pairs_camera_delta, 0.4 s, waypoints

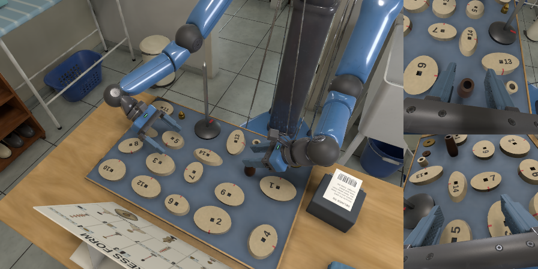R -109 15 938, 76 63 15, -48 70 -53, 94. L 152 64 855, -66 11 75, 49 -70 53, 48. Base. Camera 821, -5 -62 -78

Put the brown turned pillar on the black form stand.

R: position x=+0 y=+0 z=+0 | L: position x=+3 y=+46 z=+59 rotation rx=-0.1 ry=+0.0 rz=+0.1 | base forward=+0 left=+0 turn_left=+0.0
